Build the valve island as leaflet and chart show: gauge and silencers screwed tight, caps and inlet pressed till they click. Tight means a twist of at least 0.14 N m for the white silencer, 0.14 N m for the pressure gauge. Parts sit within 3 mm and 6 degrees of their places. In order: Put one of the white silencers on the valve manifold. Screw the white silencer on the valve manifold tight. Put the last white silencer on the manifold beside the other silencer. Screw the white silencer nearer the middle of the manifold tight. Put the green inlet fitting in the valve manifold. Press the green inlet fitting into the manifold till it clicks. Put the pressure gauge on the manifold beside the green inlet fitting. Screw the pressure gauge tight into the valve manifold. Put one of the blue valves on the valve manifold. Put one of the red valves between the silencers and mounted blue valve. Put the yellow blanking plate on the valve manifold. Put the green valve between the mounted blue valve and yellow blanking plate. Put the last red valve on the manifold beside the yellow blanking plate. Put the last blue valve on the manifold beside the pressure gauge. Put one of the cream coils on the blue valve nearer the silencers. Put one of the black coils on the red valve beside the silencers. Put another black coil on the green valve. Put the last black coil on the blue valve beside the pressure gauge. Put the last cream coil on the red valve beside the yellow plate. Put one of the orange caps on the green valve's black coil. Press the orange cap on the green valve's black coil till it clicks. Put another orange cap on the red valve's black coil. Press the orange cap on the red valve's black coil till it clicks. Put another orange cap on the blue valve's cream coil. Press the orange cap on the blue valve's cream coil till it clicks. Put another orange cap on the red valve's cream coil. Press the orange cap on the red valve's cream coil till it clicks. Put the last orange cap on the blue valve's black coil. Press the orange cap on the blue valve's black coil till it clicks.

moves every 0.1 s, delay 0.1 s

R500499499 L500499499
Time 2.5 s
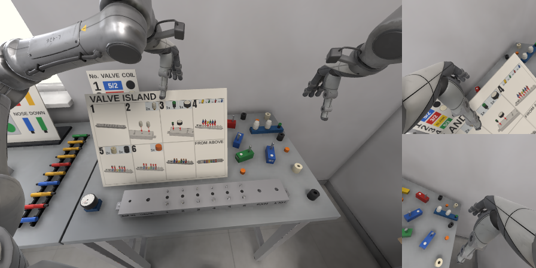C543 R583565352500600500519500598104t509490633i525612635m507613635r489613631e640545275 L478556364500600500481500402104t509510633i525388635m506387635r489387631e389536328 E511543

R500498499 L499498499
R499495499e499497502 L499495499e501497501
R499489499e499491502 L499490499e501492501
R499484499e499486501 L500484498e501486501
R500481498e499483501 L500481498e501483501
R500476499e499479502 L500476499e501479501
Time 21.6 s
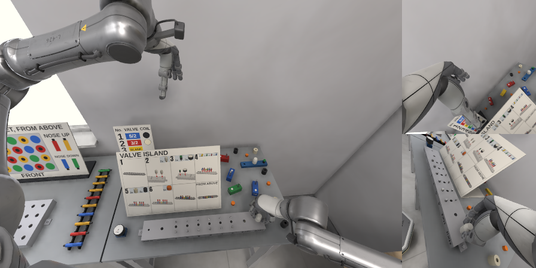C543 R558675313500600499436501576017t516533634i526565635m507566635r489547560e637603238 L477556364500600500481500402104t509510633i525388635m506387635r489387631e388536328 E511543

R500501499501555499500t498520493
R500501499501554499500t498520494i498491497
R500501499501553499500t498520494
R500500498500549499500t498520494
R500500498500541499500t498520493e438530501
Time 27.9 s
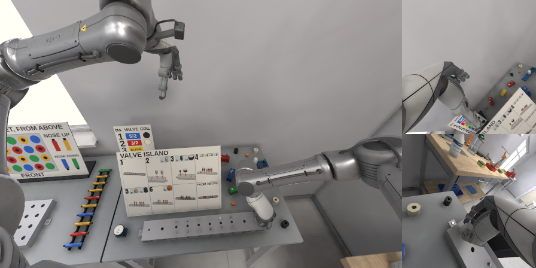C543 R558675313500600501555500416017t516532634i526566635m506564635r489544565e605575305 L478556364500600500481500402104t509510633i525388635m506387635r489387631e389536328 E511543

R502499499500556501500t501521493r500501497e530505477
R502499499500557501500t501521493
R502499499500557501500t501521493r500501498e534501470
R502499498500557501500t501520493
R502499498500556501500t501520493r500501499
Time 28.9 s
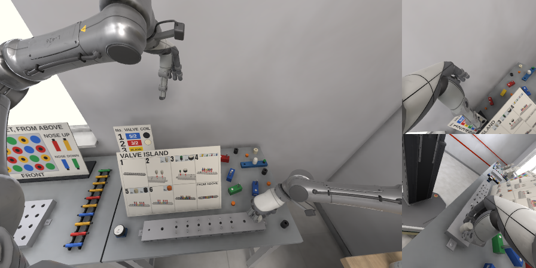C543 R559676314502600500400502491016t516533633i526567635m506565635r489546560e637576274 L478556364500600500481500402104t509510633i525388635m506387635r489387631e389536328 E511543

R500500496501550501500t500519494
R499500496501552501500t500519493
R499500497502555501500t500519493
R499500497502557500500t500520493
R499499497502557499500t500520494
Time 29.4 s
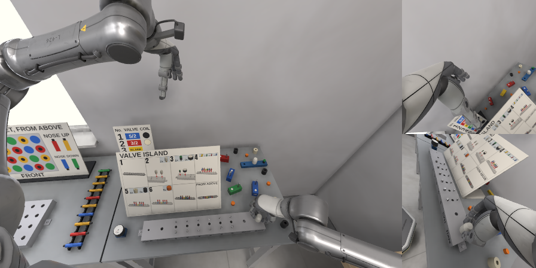C543 R558675313499600499432500573016t516533633i526566635m506565635r489546560e638601240 L477556364500600500481500402104t509510633i525388635m506387635r489387631e388536328 E511543

R499499498501557499500t500520494
R499499498501557499500t500519494
R499499498501557499500t500520493m500491496
R499499498501554499500t500520493e421547492
R499499499500548499500t500519493
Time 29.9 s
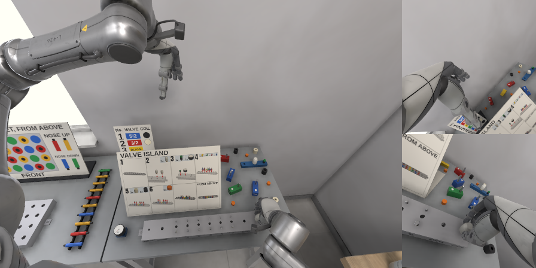C543 R559676313499600500524500597016t516533634i526566635m506565635r489546560e608634217 L478556365500600500481500402104t509510633i525388635m506387635r489387631e389537328 E511543

R499499499500537498500t499519493i498489496
R499499499500521499500t499520493
Rt499520494
Rt499520494
Rt499520494
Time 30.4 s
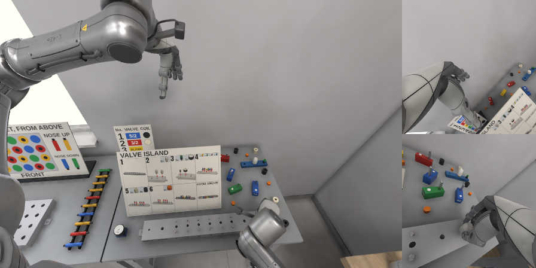C543 R559675313499600501563500578016t516533634i526566635m506565635r489546560e585645218 L478556365500600500481500402104t509510633i525388635m506387635r489387631e389536328 E511543

Rt499512497i498494498m500495498
Rt500502500i500499500m500499500
R500500499500499500500t500499500i500501500m500501500
R500500499500497500500
R500500499500491500500t500500499i500501499m500501499
R500500499500478500500t500499500i500501500m500501500e534487499
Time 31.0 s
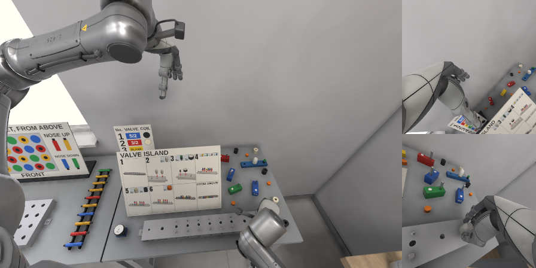C543 R559675313500600500560500580020t515531634i526568635m506566635r489546560e586644218 L478556365500600500481500402104t509510633i525388635m506387635r489387631e389536329 E511543

R500500499500464500500t499496500i500504500m500504500
R501499499500453500500t499495500i500506500m500508500r500498504e570465504
R501499499500446501500t499496500m501509500r500499506
R501499499500444501500t500499500i499503500m501505500r500499506
R501498499500443501500t500501500m501500500r500499506e571435535
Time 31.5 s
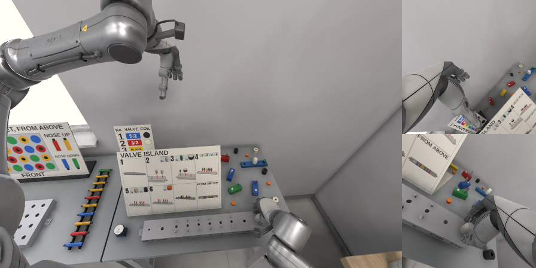C543 R558676314501600500501500600031t515526634i526573635m506574635r489545564e612631219 L478556365500600500481500402104t509510633i525388635m506387635r489387631e389537329 E511543

R500498499500443502500m500498500r500499505
R501498499499444502500r500499504
R501498499499446502500
R502497500499447502500
R502497500499449501500
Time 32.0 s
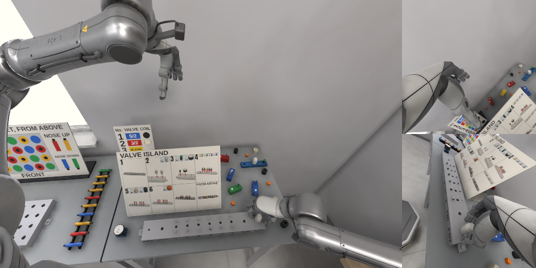C543 R558676313501600501412501547030t515527634i525574635m507574635r489544571e639598244 L478556364500600500481500402104t509510633i525388635m506387635r489387631e389537328 E511543

R503498501499451500500e488443576
R501498500499449500500
R498496499498446500500
R497496499498443500500
R498497499498443500500
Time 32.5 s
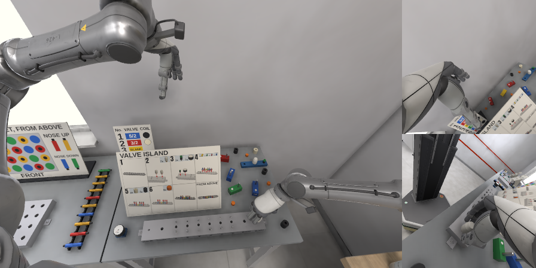C543 R559676313500600502409501460030t515527634i525574635m507574635r489544571e635575276 L478556364500600500481500402104t509510633i525388635m506387635r489387631e389536328 E511543

R499498499498443499500e461504543
R499498499499443498500
R498499500499443498500
R499499499499443498500e460499534
R500499499499443498500
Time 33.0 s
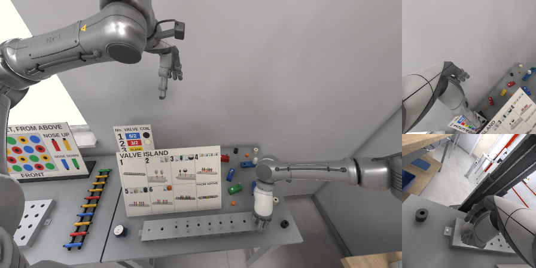C543 R559676313499600501485501401030t515527634i525574635m507574635r489544571e619576295 L478556364500600500481500402104t509510633i525388635m506387635r489387631e389536328 E511543

R500498499500443499500
R499499499500443499500e469495521
R499499499501443499500
R500499500501443498500
R500499499501444499500
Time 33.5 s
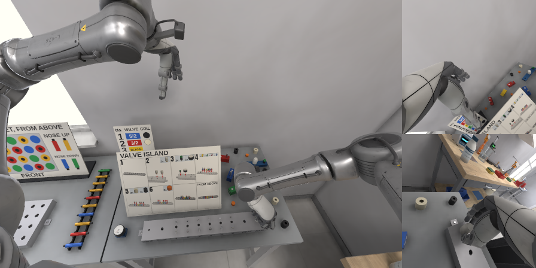C543 R559676313499600500575501434030t515527634i525574635m507574635r489544571e604574307 L478556364500600500481500402104t509510633i525388635m506387635r489387631e389536328 E511543

R499499499500450499500
R500499499501458499500
R500499499501473499500
hold
hold
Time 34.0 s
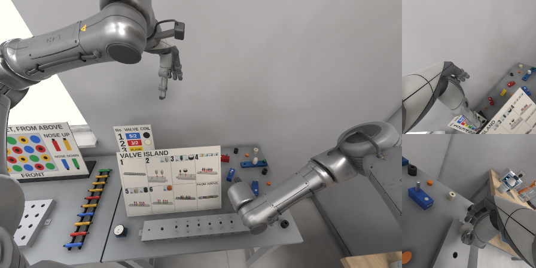C543 R559676313500600500600500497030t515527634i525574635m507574635r489544571e598570311 L478556364500600500481500402104t509510633i525388635m506387635r489387631e389536328 E511543

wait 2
Rm500499500
Rt501504500i500496500m500495500
hold
R500499499500501501500i500496500m500495500
Rt501503500i500496500m500495500
R501499499500502500500t500498500i500496500m500495500
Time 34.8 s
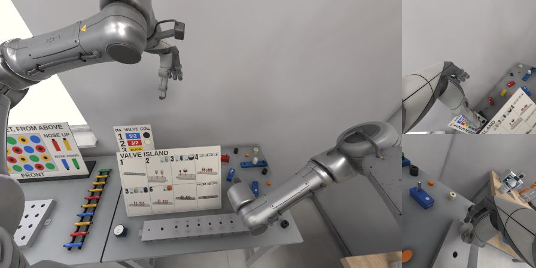C543 R558676313500600500600500497023t515530634i525570635m507569635r489544571e598570311 L478556364500600500481500402104t509510633i525388635m506387635r489387631e389536328 E511543

R501499499500504500500i500496500m500495500
R500499499500508500500i500495500m500500499
R500500499500519500500t500501500i501500500m500498499
R500500499500532500500t501508499i499497499m500495498r500500499
R500499499500544500500t501516496i499494497m499491497r500500497
